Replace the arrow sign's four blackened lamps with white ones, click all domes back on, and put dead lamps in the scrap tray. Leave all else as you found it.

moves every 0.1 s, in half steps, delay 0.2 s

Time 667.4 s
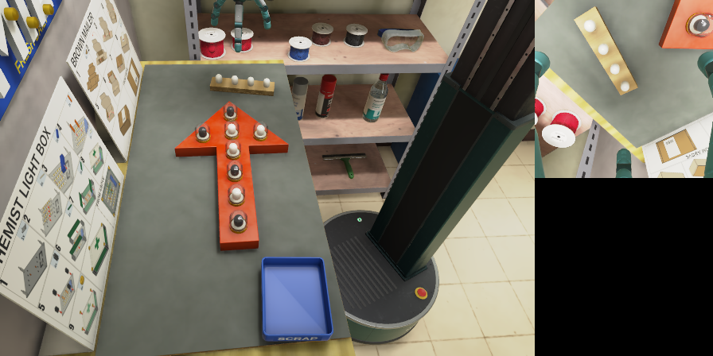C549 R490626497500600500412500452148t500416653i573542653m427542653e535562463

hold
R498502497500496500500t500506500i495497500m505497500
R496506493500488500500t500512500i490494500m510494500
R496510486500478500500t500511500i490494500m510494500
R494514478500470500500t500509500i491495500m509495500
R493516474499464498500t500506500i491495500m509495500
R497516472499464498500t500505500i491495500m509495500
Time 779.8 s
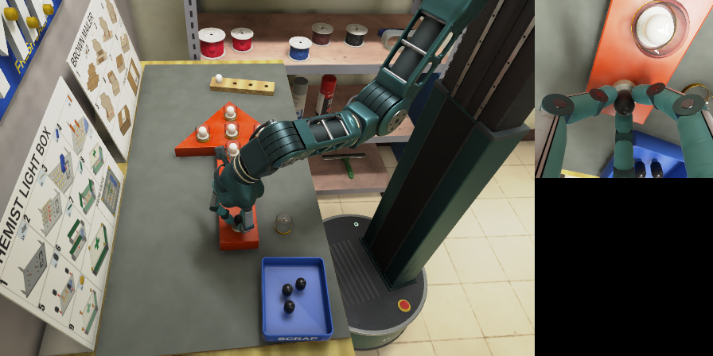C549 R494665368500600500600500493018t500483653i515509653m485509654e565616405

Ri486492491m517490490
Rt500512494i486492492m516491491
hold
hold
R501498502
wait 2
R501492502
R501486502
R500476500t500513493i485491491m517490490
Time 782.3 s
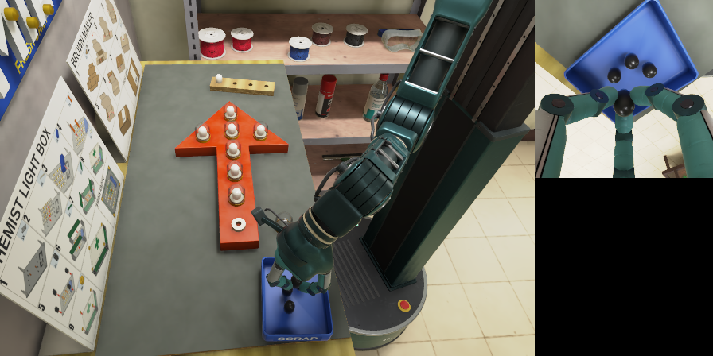C549 R523654326500600501591500541015t500484652i514508652m486508653e572612388

R507570489t500517491i480488487m521486486
R502560499t500513493i485491491m516489490
R499540503t500504498i495497497m506496497
R499522503t500499500i501500500m499500500
R500508500t500499500i501501500m499501500
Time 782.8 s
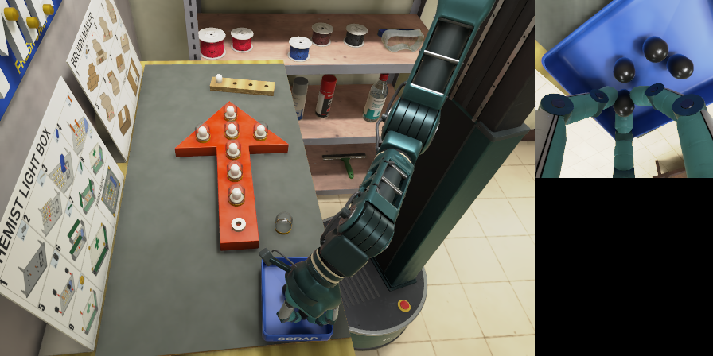C549 R526671320500600500588500547015t500484652i514508652m486508652e574611386

Rt500498500i501501500m498501500
Rt500498500i502501500m498501500
Rt500495500i504502500m495503500
Rm496502500
hold
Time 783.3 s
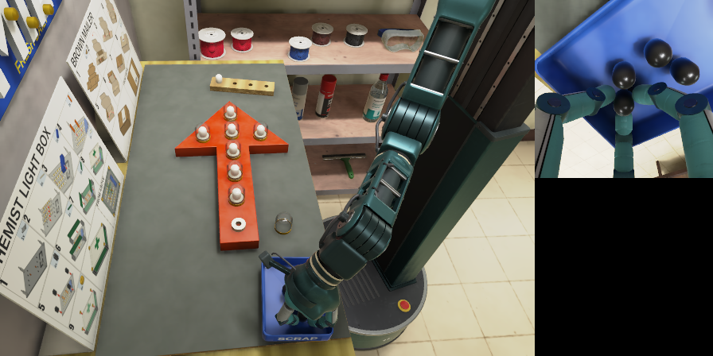C549 R526673320500600500588500547022t500481652i517510652m483510653e574612387

R500498500
R500488500
R500474500
R499452503
R498434508
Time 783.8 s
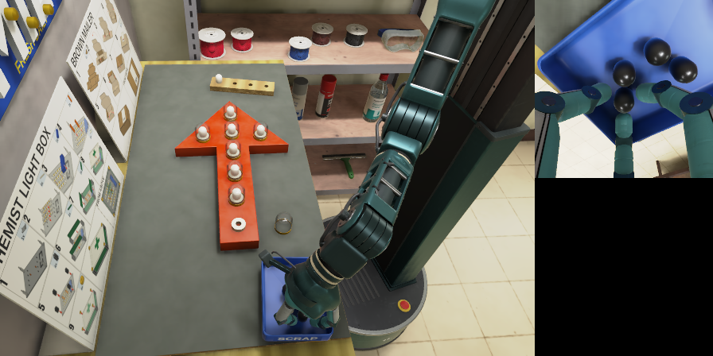C549 R526671320500600500588500547029t500477652i520511652m480512653e574612387

R494432525502506499500
R488442545502510499500
R477460570500516500500
R472478592500520500500
R471492602502522499500
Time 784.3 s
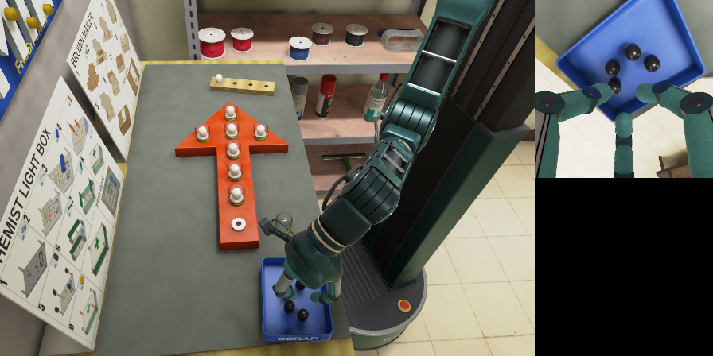C549 R524655327500600500591500542029t500477652i520511652m480512653e574613389

R470498605502522499500
R469502603502522499500
R471502602500522500500
R471500602501522502500
R469500603503522501500
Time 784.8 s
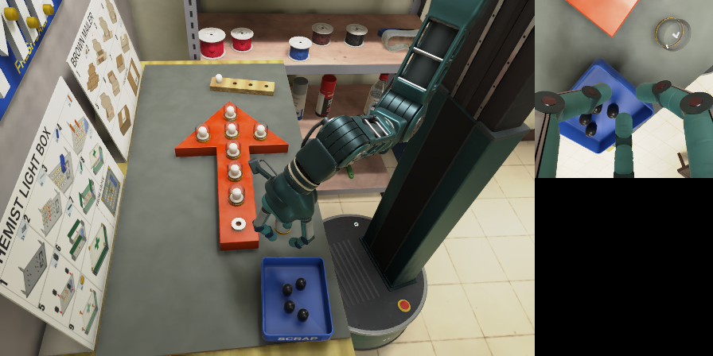C549 R516653356501600499598500522029t500477652i520511652m480512653e575619403

R469500603502522499500
R471500602502522499500
R471500602503522501500
R469500603501522502500
R469500603501522502500
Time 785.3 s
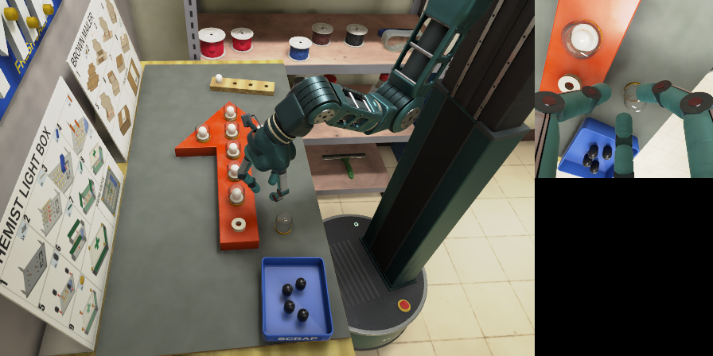C549 R508653384501600499600499501029t500477652i520511652m480512653e577622415

R471500602500522500500
R471500602502522499500
R469500603503522501500
R469500603503522501500
R469500603501522502500
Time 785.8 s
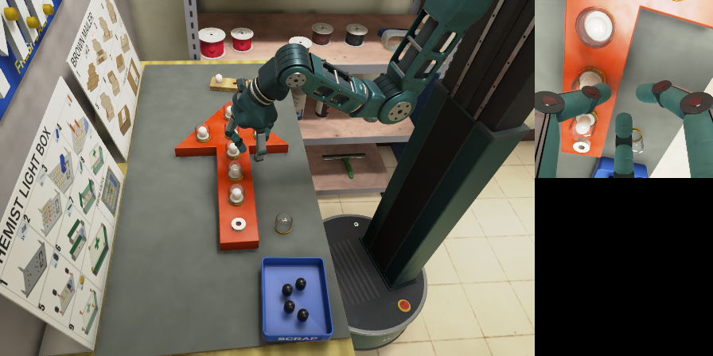C549 R499653416500600499597500478029t500477652i520511652m480512653e575623424

R471500602500522500500
R472500604502522499500
R469500603503522501500
R469500603501522502500
R471498602501522502500
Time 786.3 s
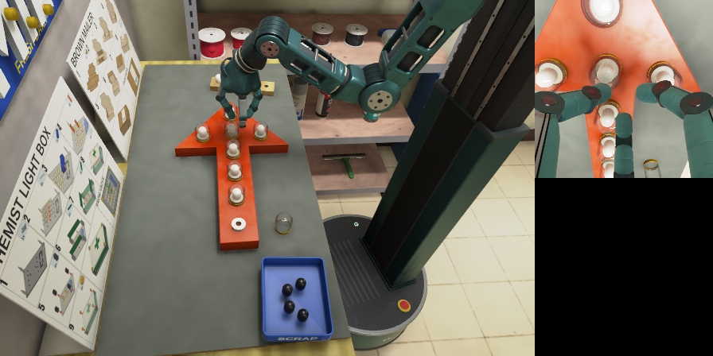C549 R492653442501600499591499459029t500477652i520511652m480512653e569621429

R471498602503522501500
R469500603502522499500
R469500603500522500500
R469500603501522502500
R471500602503524501500
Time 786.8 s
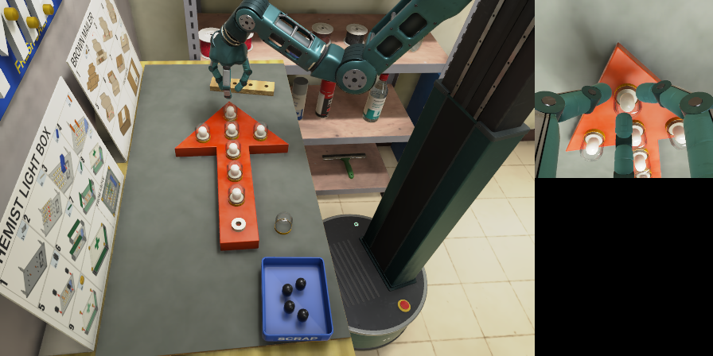C549 R484653470501600499581499441029t500477652i520511652m480512653e559616439

R471502602503524501500
R472506599501522502500
R476516587501518502500
R479526569501514502500
R487528541501508502500
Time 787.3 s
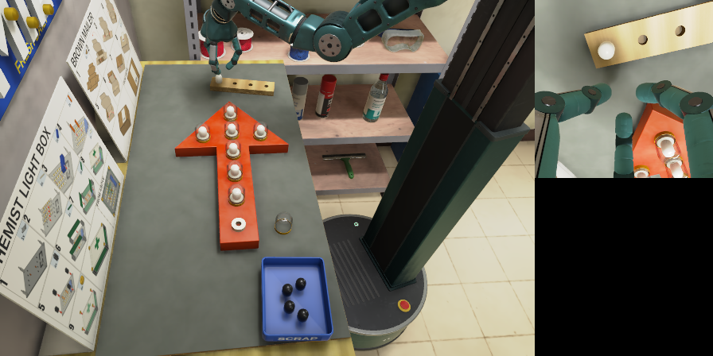C549 R475655501500600499565499424029t500477652i520511652m480512653e544602456

R495526515503504501500
R498516501
hold
hold
hold
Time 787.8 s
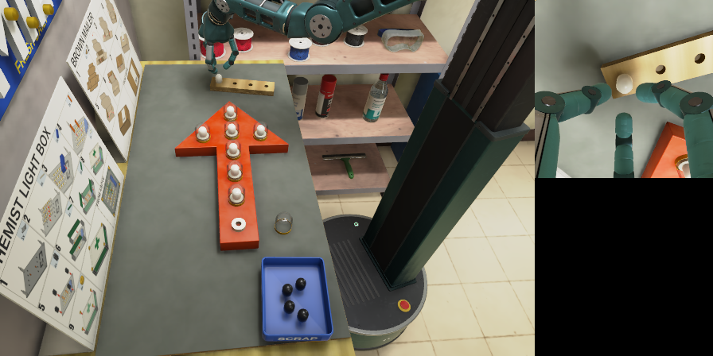C549 R473660506500600500562500422029t500477652i520511652m480512653e541597460

hold
hold
hold
R502502499
hold
R500500500
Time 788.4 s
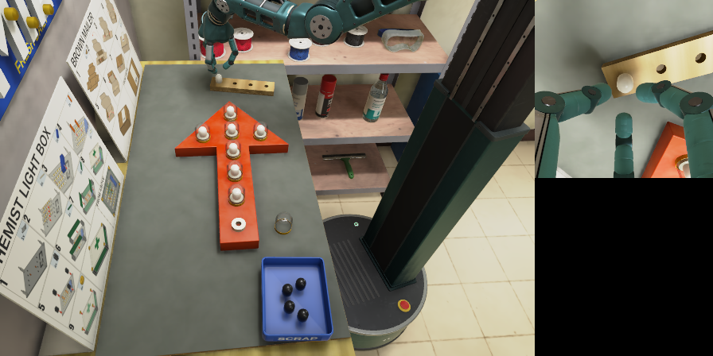C549 R473660506500600500562500422029t500477652i520511652m480512653e541597459

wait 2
R500510500
R502520499
R502532499
R500540500t500503500i498499500m503498500
R499536498t500505500i496498500m505497500
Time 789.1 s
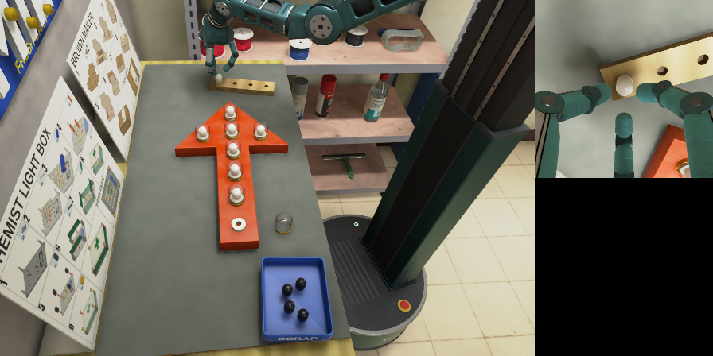C549 R474663506500600500562500422029t500477652i520511652m480512653e541597459

R499524498t500505500
R502512499t500505500i496498500m505497500
Rt500505500i496498500m505497500
Rt500501500i498499500m501499499
Rt500508496i489494494m512493493
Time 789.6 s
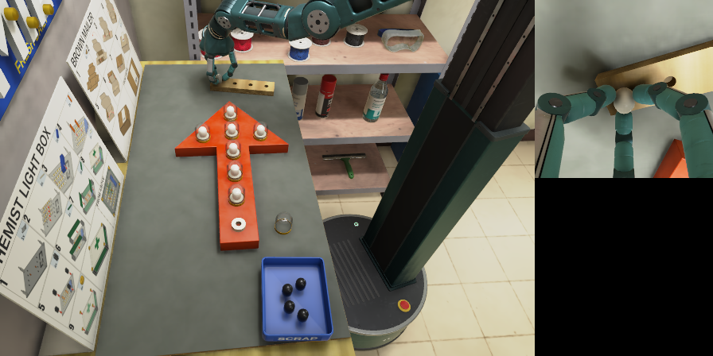C549 R474670506500600500562500422019t500483653i516509653m485509653e540595460

Rt500517490i479488486m522487485
Rt500523486i472484479m529483478
Ri473484481m528484480
hold
R500498500
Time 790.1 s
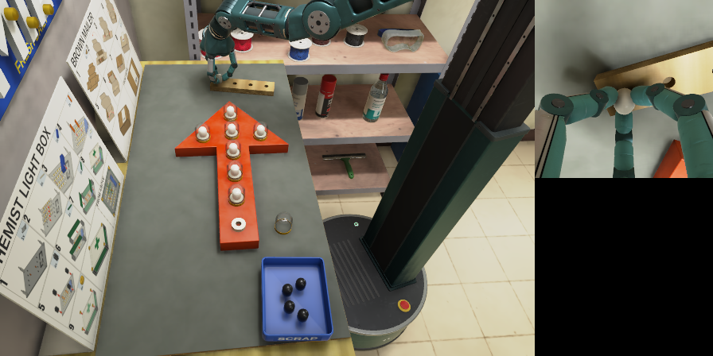C549 R474671506500600500562500422015t500485652i514508651m487508652e540595460

R498488501
R498474501
R501454497
R502436492
R503428475500496500500
R508434455499492498500
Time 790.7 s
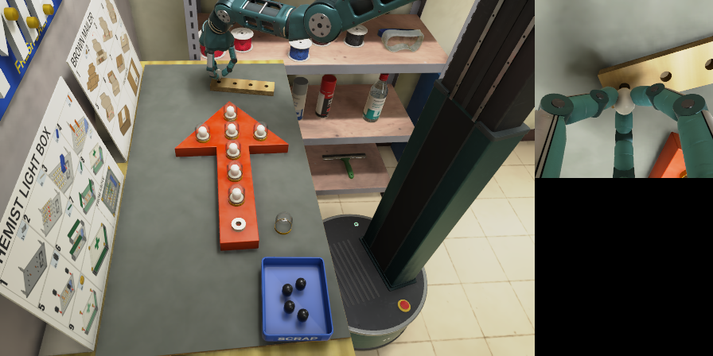C549 R474665506500600500562500422015t500485652i514508651m487508652e541597459

R511454430499488498500
R514474412500484500500
R515490402500482500500
R514498397499482498500
R515500395499482498500
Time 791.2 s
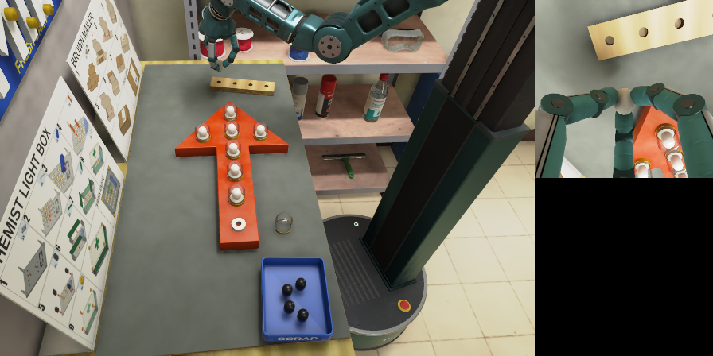C549 R476650491500600501569501427015t500485652i514508651m487508652e547606451

R516500396497482499500
R514502397497482499500
R514502397499482498500
R516500396500482500500
R516500396500482500500
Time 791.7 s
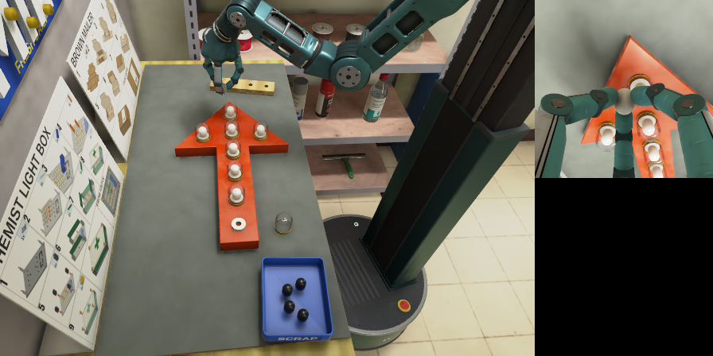C549 R480650463500600500580500440014t500485652i514508651m487508652e555614438

R516500396499482498500
R514500397497482499500
R514500397497482499500
R514500397499482498500
R516500396500482500500
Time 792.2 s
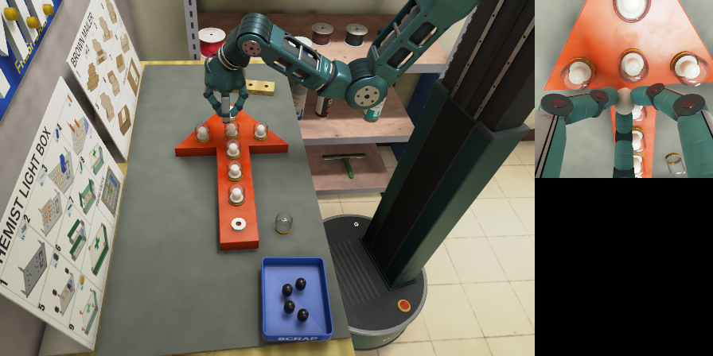C549 R484650434500600500589500455014t500485652i514508651m487508652e561618427

R516500396500482500500
R516500396497482499500
R514500397497482499500
R514500397500482500500
R514500397500482500500
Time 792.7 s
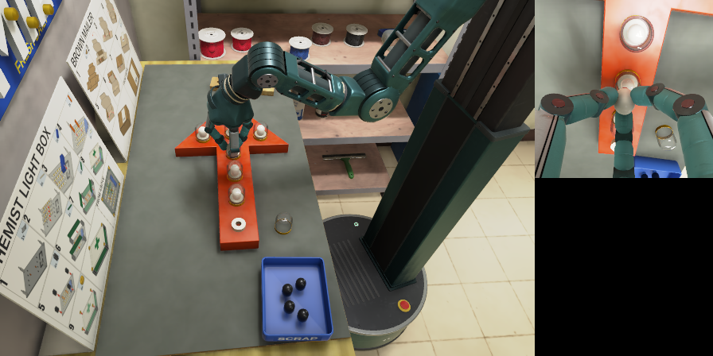C549 R489650405500600500596500471014t500485652i514508651m487508652e564618418

R514504397498482501500
R515510402498484501500
R514520419499486498500
R508528441499490498500
R505532469498494501500
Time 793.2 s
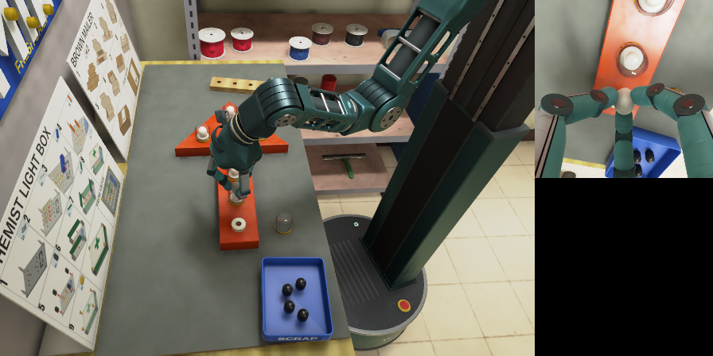C549 R493651377500600500599500488014t500485652i514508651m487508652e563616407

R501528490498498501500
R500516500
hold
hold
R500510500
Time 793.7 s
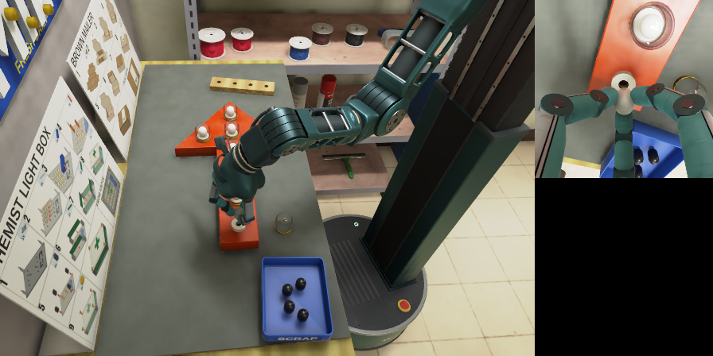C549 R494658369500600500600500493014t500485652i514508651m487508652e564616404

R499518498
R500520500
R500516500
R500514500
R500512500
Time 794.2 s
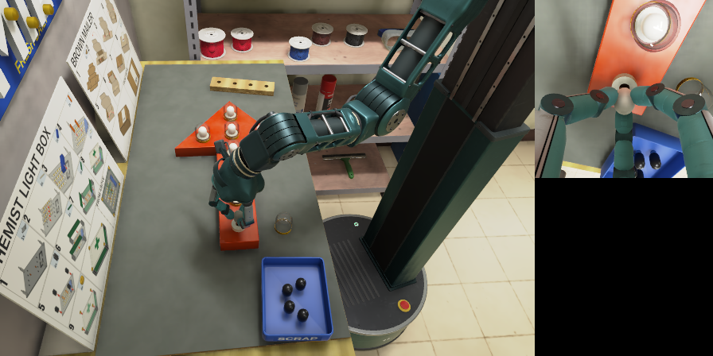C549 R494661368500600500600500493014t500485652i514508651m487508652e564616405

hold
hold
hold
R500506500t500523487i472484480m528484479
R500514500
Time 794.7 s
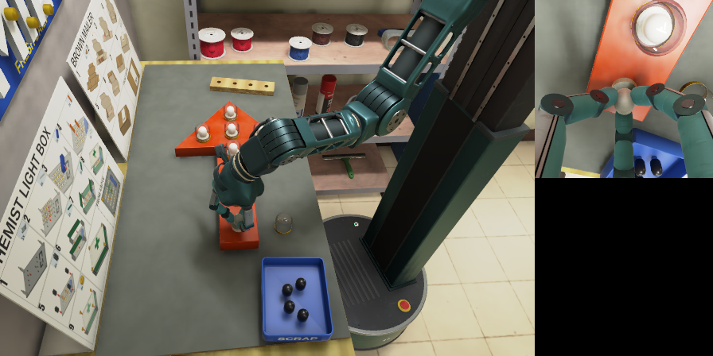C549 R494663368500600500600500493014t500485652i514508651m487508652e565616405

R500516500
R500522500
R500528500
R500532500t500523486i472484479m529483478
R501532502
